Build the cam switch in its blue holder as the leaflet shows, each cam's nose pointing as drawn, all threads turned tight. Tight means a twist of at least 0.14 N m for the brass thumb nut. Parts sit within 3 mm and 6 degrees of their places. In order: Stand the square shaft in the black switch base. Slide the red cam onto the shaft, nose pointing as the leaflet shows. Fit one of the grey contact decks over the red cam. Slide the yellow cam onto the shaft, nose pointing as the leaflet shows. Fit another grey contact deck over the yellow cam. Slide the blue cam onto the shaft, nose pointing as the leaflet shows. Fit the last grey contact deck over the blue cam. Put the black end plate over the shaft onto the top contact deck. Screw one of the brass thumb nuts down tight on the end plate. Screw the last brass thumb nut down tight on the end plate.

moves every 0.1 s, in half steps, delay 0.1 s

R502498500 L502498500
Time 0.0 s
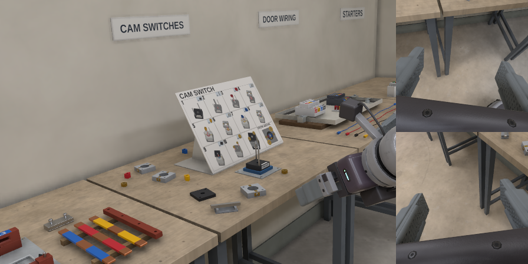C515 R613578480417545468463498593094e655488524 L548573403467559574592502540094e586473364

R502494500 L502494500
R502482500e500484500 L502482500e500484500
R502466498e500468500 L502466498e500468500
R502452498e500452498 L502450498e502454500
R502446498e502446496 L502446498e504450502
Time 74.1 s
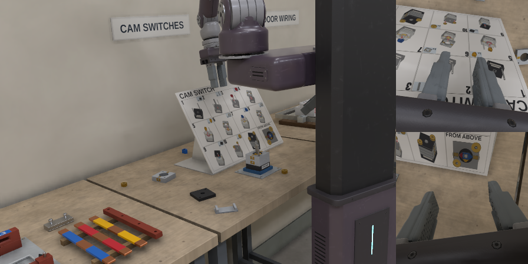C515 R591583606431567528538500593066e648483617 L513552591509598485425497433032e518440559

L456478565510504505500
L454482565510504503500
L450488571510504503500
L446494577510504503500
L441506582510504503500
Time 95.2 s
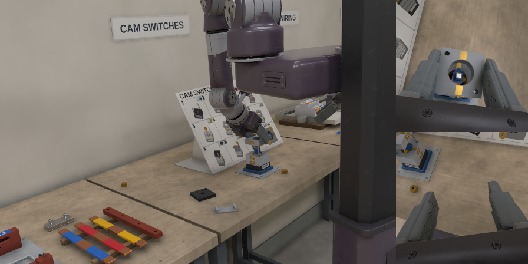C515 R593583570431567527537500593066e650483581 L542594558549571550572500430055e515483526

hold
L498512496
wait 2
L498506496
L498500496
L493492490
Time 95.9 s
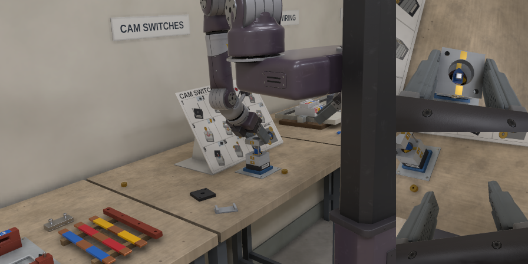C515 R593583570431567527537500593066e650483581 L542594558549571551572500430055e514484525

L485482485
L477480475
L470486468
L470492470
L479496477
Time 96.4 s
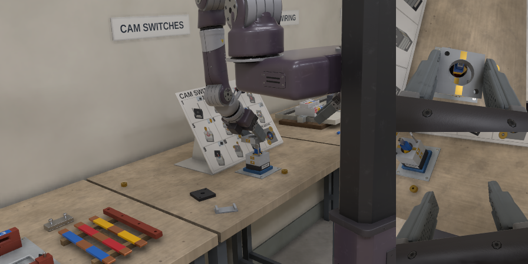C515 R593583570431567527537500593066e650483581 L538591554549571550572500430055e510480523

L487500489
L496500496
hold
hold
L506498504
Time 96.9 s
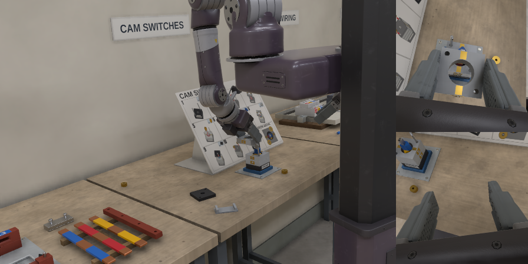C515 R593583570431567527537500593066e650483581 L535590551549571550572500430055e507480521

L513500509
L523500521502500500500
L530502526
L527506522
L519508515502500498500
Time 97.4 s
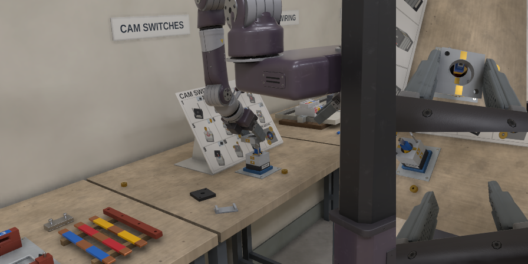C515 R593583570431567527537500593066e650483581 L540591556549571550572500430055e512480524

L508510508
L502512500
L500510498500500500500
L500510496
L498506498
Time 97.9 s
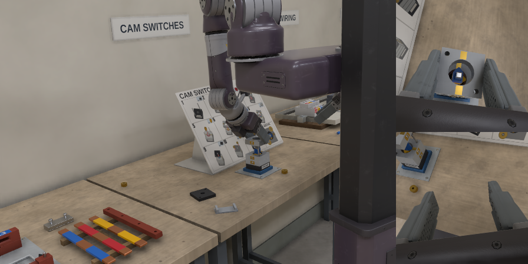C515 R593583570431567527537500593066e650483581 L542594558550571551572500430055e514484526

L498504498
hold
hold
hold
L500508496
L500518496
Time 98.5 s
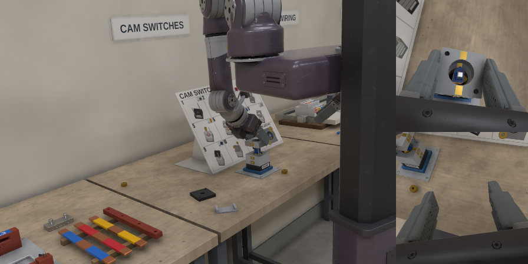C515 R593583570431567527537500593066e650483581 L542595558549571551572500430055e514485526

L500526498
L498530498
L500524498
L500512498
L500504498
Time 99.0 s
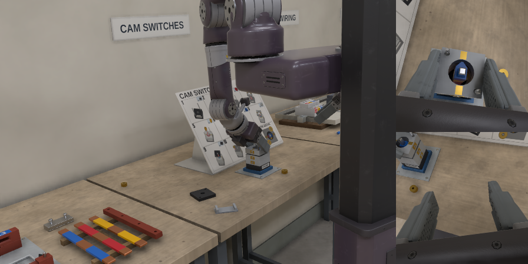C515 R593583570431567527537500593066e650483581 L542602558550570551572500430055e514492527

hold
hold
hold
L500500498500500502511
hold
hold
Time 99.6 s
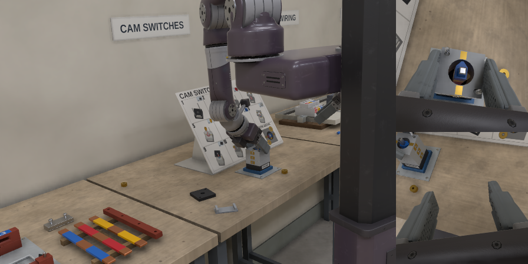C515 R593583570431567527537500593066e650483581 L542602558550570551572500430060e514492527

hold
R494496496500498500510 L498494496
R484494493500494498500 L498488496
R463490490500488496500 L496474498
R441486487498482494500e393470520 L494458498
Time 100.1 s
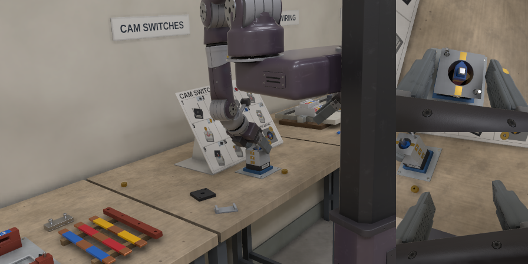C515 R591582569431567525534500594076e644481584 L542601558549571551572500430066e514490526

R419484481498478492500 L484440501500496498500
R400486470500474492500e322450468 L470424506500494498500
R390490460500472492500e316452430 L453416513502492498500
R385494453500472494500e329464420 L435414516502490498500e481456485
R389498448502474496500 L423418520504488498500
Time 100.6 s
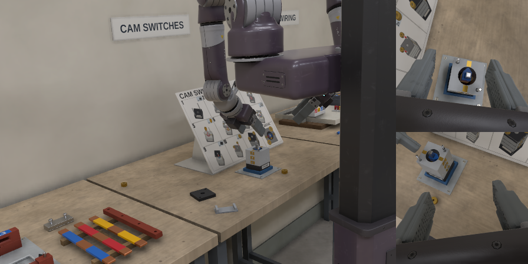C515 R567580563432573509513500599076e600471575 L535583560547570554575500434066e509472521

R391506448502474498500e377490411 L415422525502488498500
R393510448502476500500e408496399 L414426529502486498500
R394514442502476500500 L412428529502486500500
R398516438502476502500 L415432525502486500500
R400520438500478504500 L425440522502488498500
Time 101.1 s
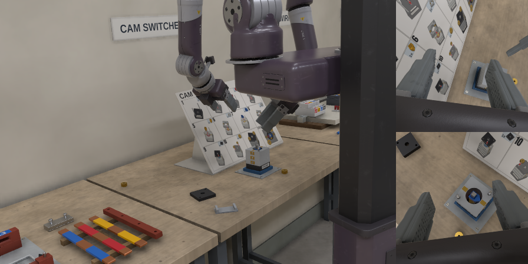C515 R542583551433575497493498600076e577470557 L515566567542568560582500443066e502460515

R400524438500478504500 L441454519502490498500
R404526433498478506500 L461468514502492500500
R408530429498476506500 L478480507
R414534429496476508500
R418538427494476508500
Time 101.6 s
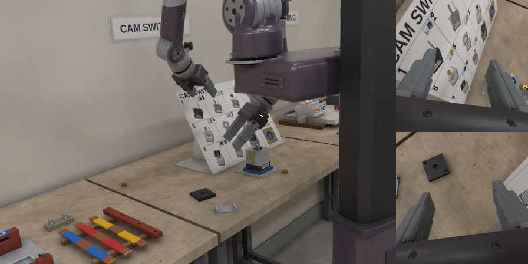C515 R516590534433572483473498596076e560479542 L500555571537567564586500450066e498453512

R426544426494474508500 L504498500
R440544433494476508500
R455540445492480508500
R470534460494486506500
R485524477496492504500
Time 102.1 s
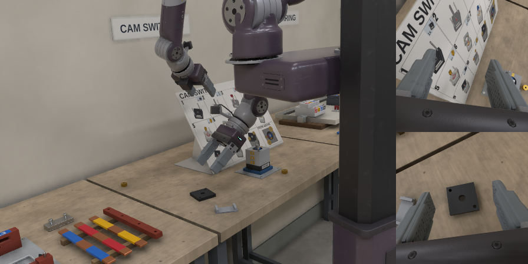C515 R498601516434566465454500589076e551495534 L500555571537567564586500450066e498453512

R495512490
R500504498e520514497 Le498500502
hold
hold
hold
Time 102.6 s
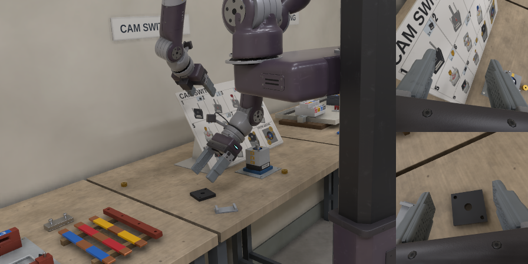C515 R495605513434565462451501587076e552500532 L500555571537567564586500450066e498453512

hold
R504500500
R506500502 L504498500
L506498500
hold
hold
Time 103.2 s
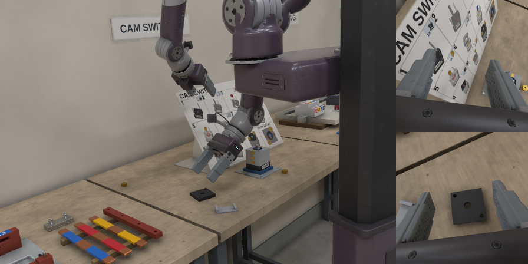C515 R496605513434565462451501587076e552500532 L500555571537567564586500450066e498453512

hold
R500506498
R496518498
R492532496
R490542497
R494544496
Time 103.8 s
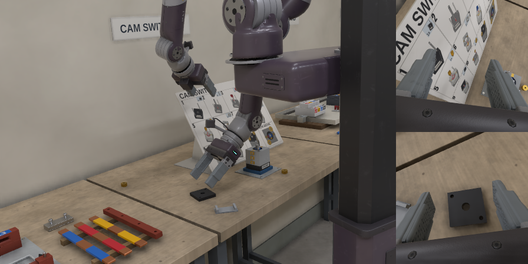C515 R494610513434565462451501587076e552505532 L500555571537567564586500450066e498453512

R498536498
R502524498500502500500
R502512498
R502504500
hold
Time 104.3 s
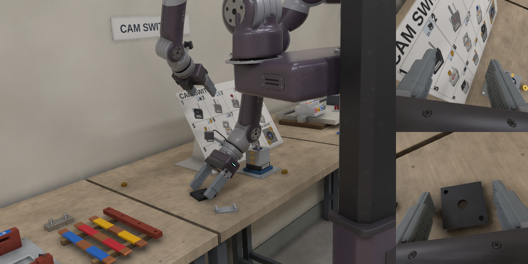C515 R493618512434565462451501587076e552513531 L501555571537567564586500450066e498453512

hold
hold
R502498498500500500460
R502498498500500500460
R502498498500500500460
R502498500502500500490
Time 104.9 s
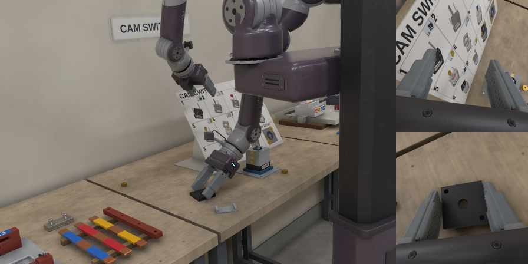C515 R493618512434565462451501587055e552514531 L500555571537567564586500450066e498453512

R502494500502500500490
R504486500500500500490
R506474502
R510458507500498502500
R523444517502494500500
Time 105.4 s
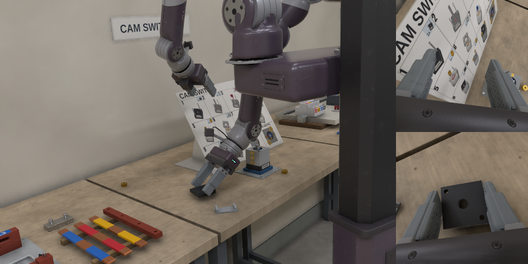C515 R493614513434565463451501587055e552511531 L500555571537567564586500450066e498453512

R536432530504492500500
R551428545504492500500
R563428556504490498500
R574436566504488498500
R578444570502488498500
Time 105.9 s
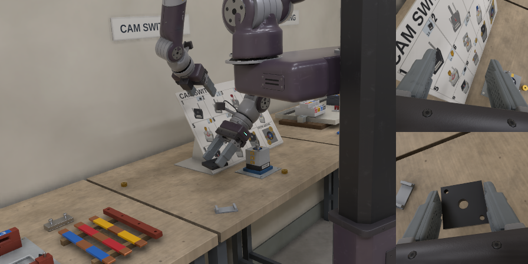C515 R505597524437567461445498584055e556492540 L500555571537567564586500450066e498453512

R582454573500488498500
R585462577500488498500
R587470579500488498500
R589478579498486498500
R589488577498486500500
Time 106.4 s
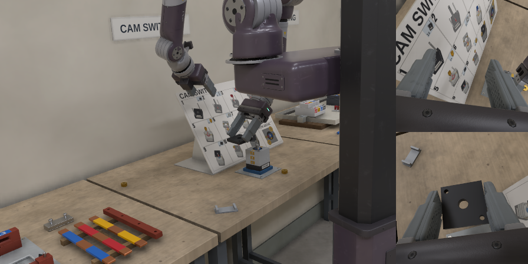C515 R526586543442567454437499578055e569480559 L500555571537567564586500450066e498453512

R586500575496486500500
R576512568496488500500
R563520554496490500500
R544522538498492500500
R525518521
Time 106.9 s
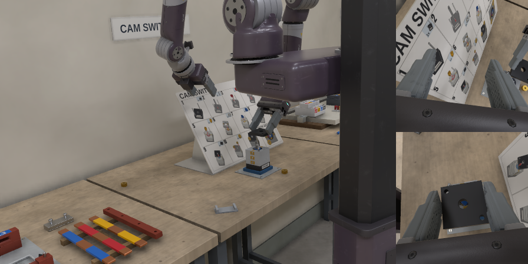C515 R544588560446564446429500571055e584482576 L501555571537567564586500450066e498453512

R510512507500498500500
hold
R502500500
hold
hold
R496500492
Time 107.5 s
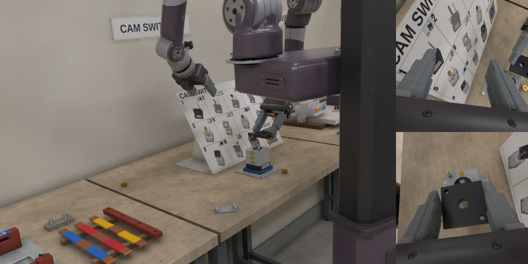C515 R546590562447564445428501570055e586486579 L501555571537567564586500450066e498453512

R487500485
R476500473
R470502466
R472504468
R479506475500500500500
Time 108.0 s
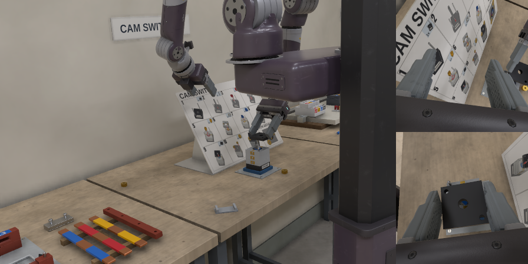C515 R542591558447564445428501570055e582486576 L501555571537567564586500450066e498453512

R489510487
R498512494
R500512498
R500510500
R502506500
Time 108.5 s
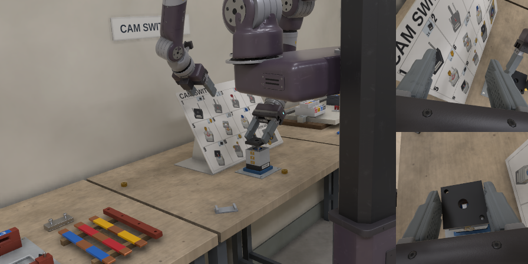C515 R539594554447564444428501570055e579489574 L501555571537567564586500450066e498453512

R502504498
hold
hold
hold
R502500500
R502504500
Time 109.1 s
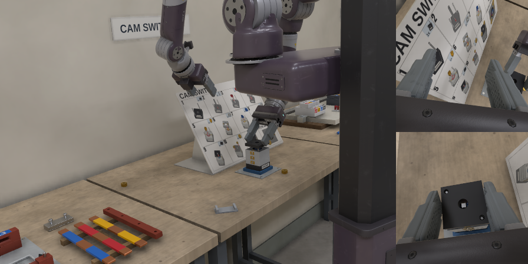C515 R539595554447564445428501570055e578490574 L501555571537567564586500450066e498453512

R502510498
R502512498
R502510500
R502506500
hold
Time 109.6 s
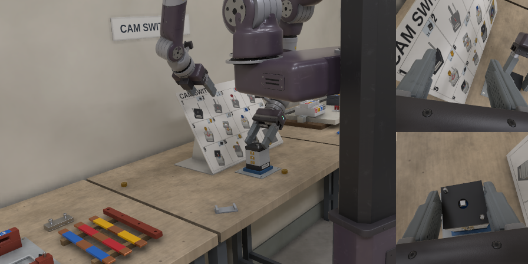C515 R539598554447564444428501570055e578492575 L501555571537567564586500450066e498453512

R502500498
hold
hold
R500500498500500500511
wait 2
R502498500
